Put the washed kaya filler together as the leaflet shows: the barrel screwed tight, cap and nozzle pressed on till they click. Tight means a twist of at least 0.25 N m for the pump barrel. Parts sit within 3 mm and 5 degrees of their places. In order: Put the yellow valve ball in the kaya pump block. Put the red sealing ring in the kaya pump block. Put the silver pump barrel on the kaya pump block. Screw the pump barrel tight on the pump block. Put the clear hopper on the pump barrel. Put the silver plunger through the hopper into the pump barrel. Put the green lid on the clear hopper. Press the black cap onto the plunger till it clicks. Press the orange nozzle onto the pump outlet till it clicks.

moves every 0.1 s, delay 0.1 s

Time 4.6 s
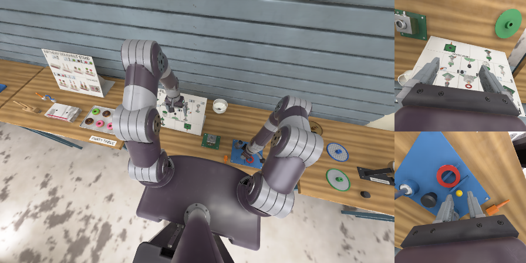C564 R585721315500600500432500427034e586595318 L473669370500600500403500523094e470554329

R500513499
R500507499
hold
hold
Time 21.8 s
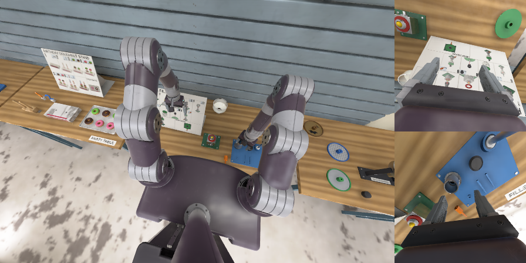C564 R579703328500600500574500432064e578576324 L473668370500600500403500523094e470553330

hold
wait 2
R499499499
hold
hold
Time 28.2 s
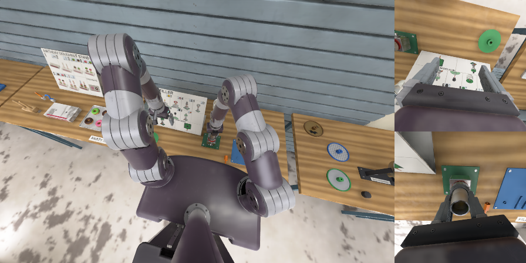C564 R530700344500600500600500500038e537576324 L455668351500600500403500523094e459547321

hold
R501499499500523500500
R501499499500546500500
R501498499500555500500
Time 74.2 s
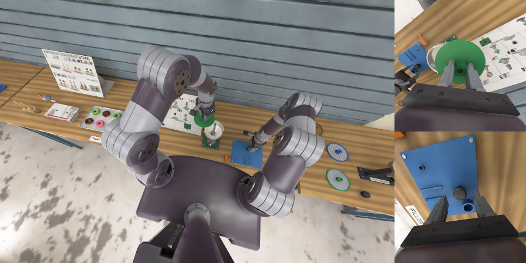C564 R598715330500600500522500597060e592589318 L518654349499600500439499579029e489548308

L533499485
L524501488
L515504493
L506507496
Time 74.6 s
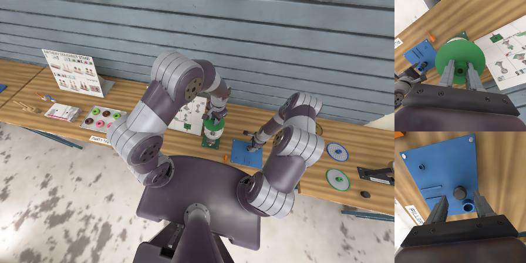C564 R598715330500600500522500597060e591589318 L528654345499600500439499579029e494549307

L501510498
L499510499
L499507500
L499503499
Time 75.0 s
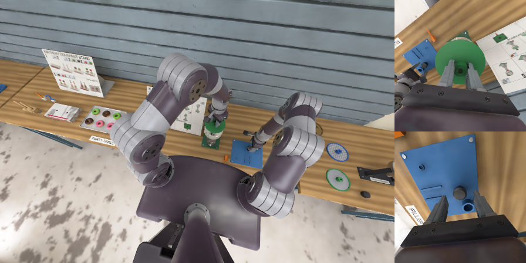C564 R598715330500600500522500597060e592589318 L529658344500600500439500579029e496551308

hold
hold
hold
L498510500
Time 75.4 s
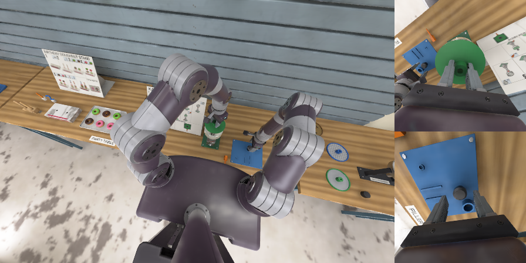C564 R598715330500600500522500597060e592589318 L529659344500600500439500579029e496551308

L498521500
L498526500
L499524500
L499518499
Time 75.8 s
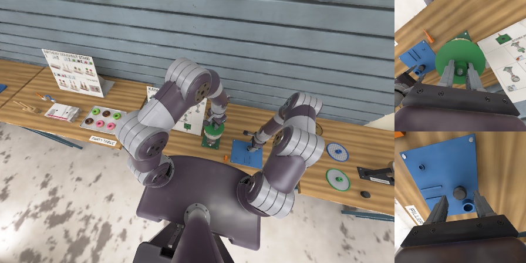C564 R598715330500600500522500597060e592589318 L529668345500600500439500579029e499556311

L499511499
L498505499
hold
hold
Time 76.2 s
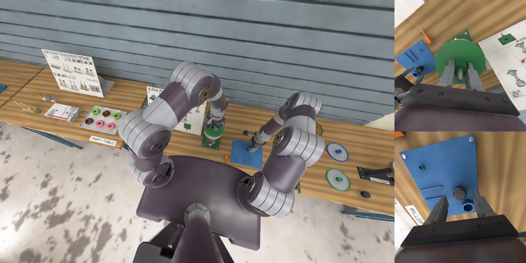C564 R598715330500600500522500597060e592589318 L529672345500600500439500579029e501559313

R500506498
R501513498
R501519498
R500521498
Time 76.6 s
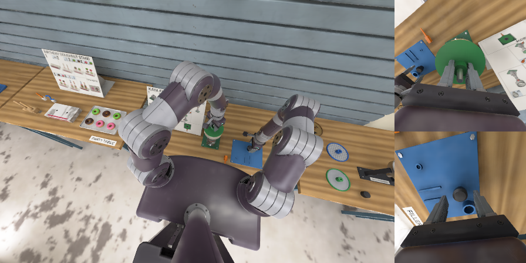C564 R599719330500600500522500597060e592592318 L529672345501600500439500579029e501559313

R499517499
R499509500
hold
R499500499
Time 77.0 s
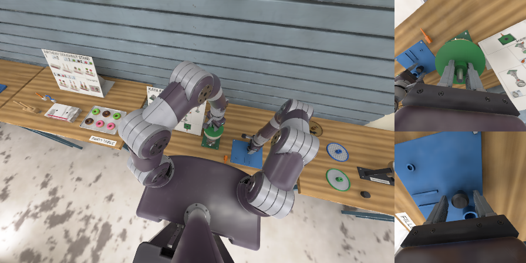C564 R599725330500600500522500597060e593599319 L529672345500600500439500579029e500559313

hold
hold
R499498500501500500466 L499499499500500500517
Re500498500 Le498503498
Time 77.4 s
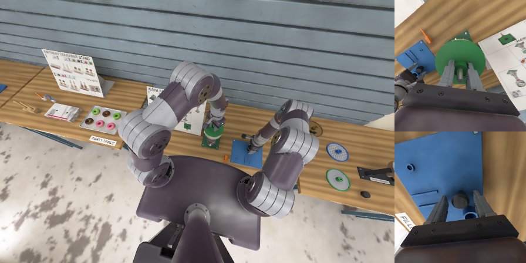C564 R599725330500600500522500597058e593599319 L529672345500600500439500579029e501559313

R499499499500500500500 L499498499
R499497499 L499496499
R499487499 L499489499
R499475500 L499480499
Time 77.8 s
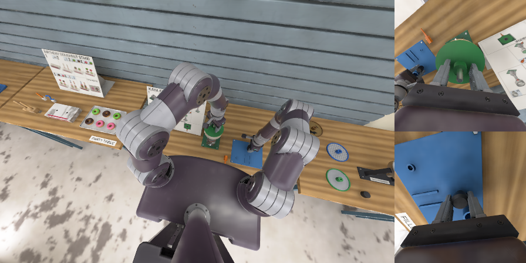C564 R599724330500600500523500597036e593599319 L529671345500600500439500579046e500559312

R495461501 L497467500
R489451501 L491461500
R481447502 L473471501499499500500
R473450504 L455488503499498501500
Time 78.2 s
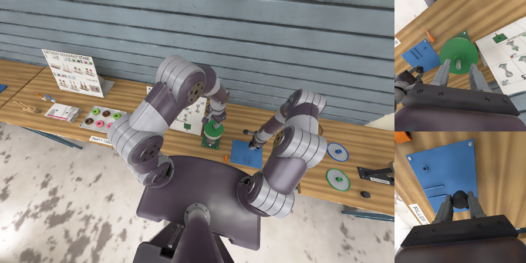C564 R596707330500600501523499597036e590585317 L526658345501600501439500579046e495552308

R466456506 L445501505500498501500
R460460507 L443507506500498500500
R456463507 L443509505500498500500
R455465507 L444509504
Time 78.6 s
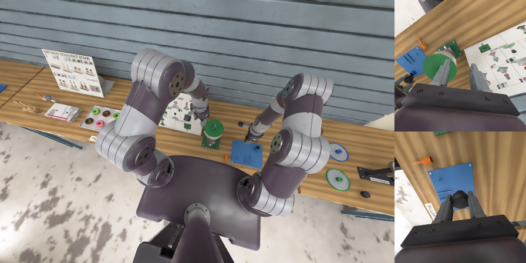C564 R582689333501600501523499597036e578567314 L505659347501600500437501577046e484548307

R455466507 L445509503501498502500
R455467508 L445509504
R454466507 L444509504500498501500
R454466508 L444509504500498501500
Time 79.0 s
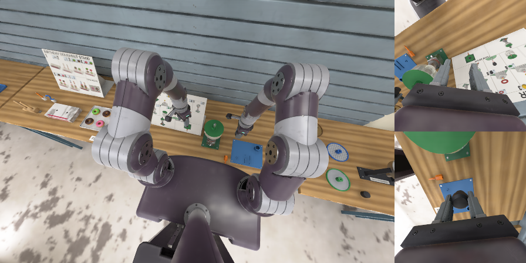C564 R563675336501600500523499597036e563555309 L482663349501600500435501576046e474548310

R454466508 L445511504501498501500
R456467507 L448514504501498502500
R461471506 L460517503500498502500
R468476505 L474518501
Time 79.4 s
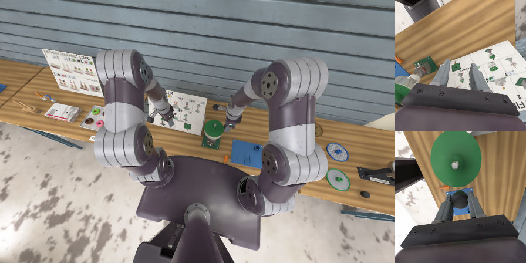C564 R545661340501600501523499597036e552547302 L460668351501600500433501574046e464551314

R477483504 L488512500
R485488502
R491492501
R495495499 L500499499
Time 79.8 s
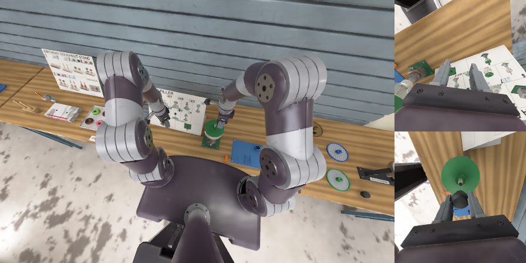C564 R536654341500600500523500597036e547544298 L455672351500600499432501574046e460554317

R498497499
hold
hold
hold
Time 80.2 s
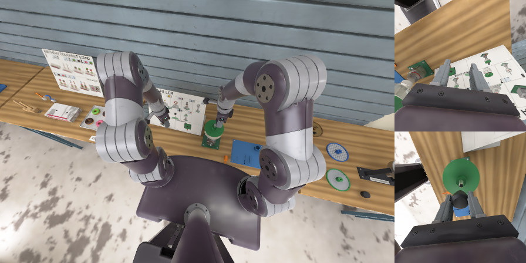C564 R535654341500600500523500597036e546544298 L455672351500600499432500574046e460554318

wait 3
R502500498 L502499499
hold
hold
R500499499500499500500
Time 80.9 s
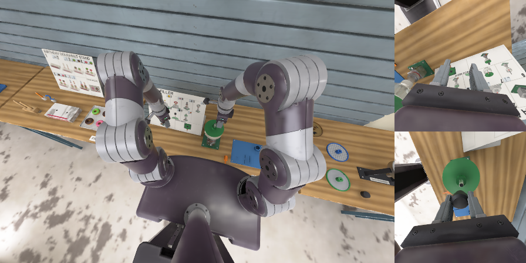C564 R535654341500600500523500597036e546544298 L455672351500600500432500574046e460554318

R500499499
hold
hold
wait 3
R496500501
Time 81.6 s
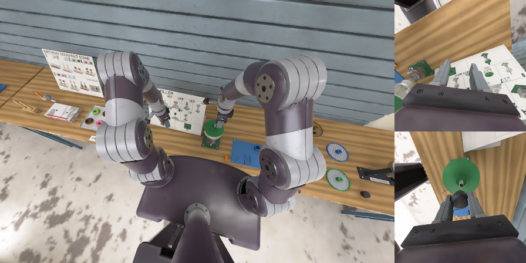C564 R535654341500600500522500598036e546544298 L455672351500600500432500574046e460554318

R492501504
R490503505
R490506505
R494508503
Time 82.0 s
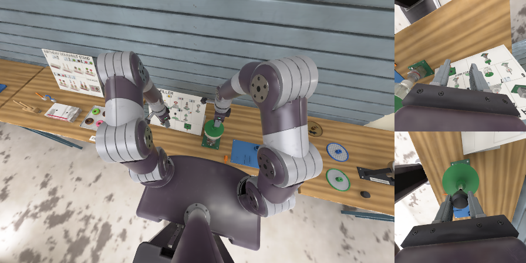C564 R531655343500600500522500598036e545545299 L455672351500600500432500574046e460554318

R498509500
R501509498
R501508498
R501507499
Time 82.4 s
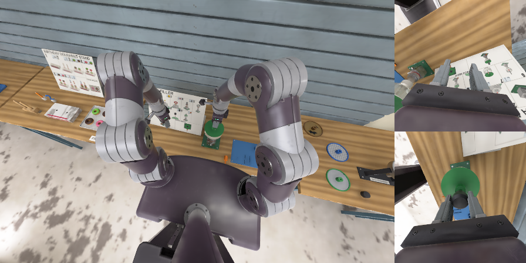C564 R530659344500600500522500598036e543548302 L455672351500600500432500574046e460554318

R501506499
R501506498
R501507498 L501499499
hold
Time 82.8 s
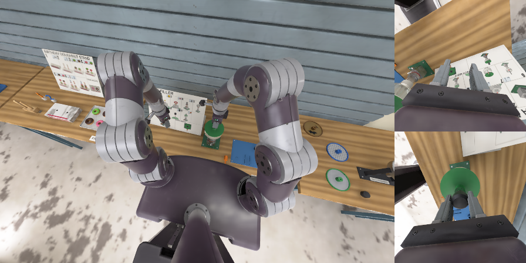C564 R530660345500600500522500598036e543549303 L455672351500600500432500574046e460554318

hold
R500504498
R500502498
R501500498
R501497498
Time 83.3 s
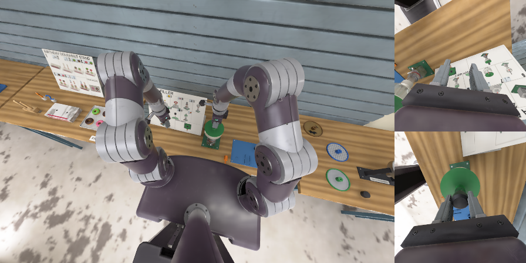C564 R530660344500600500522500598036e543549303 L455672351500600500432500574046e460554318

hold
hold
hold
hold
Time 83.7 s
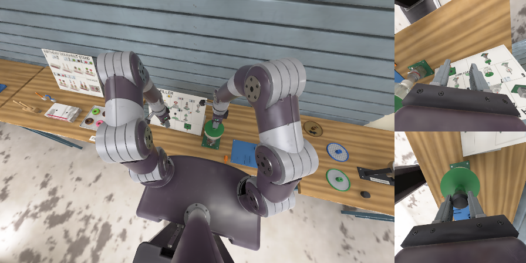C564 R530660344500600500522500598036e543548302 L455672351500600500432500574046e460554317

R500498499499500500515
R500496499499500500514
R501489498
R503482498500499500500
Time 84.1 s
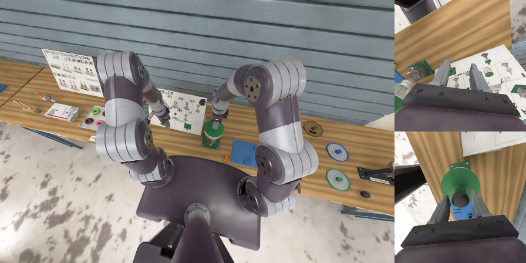C564 R530659344500600500522500598050e543548302 L455672351500600500432500574046e460554317

R512479498500493500500
R523483497499486499500
R533495496499480500500
R540509495500477501500
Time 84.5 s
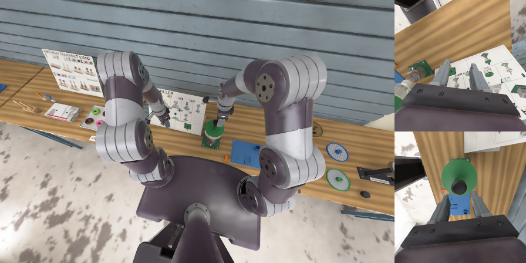C564 R537652343501600499508501600050e547544298 L455672351500600500432500574046e460554318

R544517493503475500500
R545521491505475499500
R543523486507476498500
R540525481508477497500
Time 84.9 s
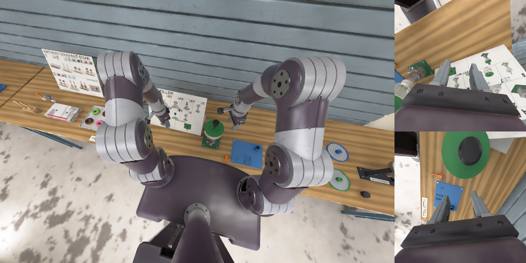C564 R555659341500600504472496596050e555544299 L455672351500600500432500574046e460554317

R533528476508481496500e519509506
R524533472508484496500e516514512
R513538473508484495500e512521520 Le500501497
R504540475508482495500e507530524
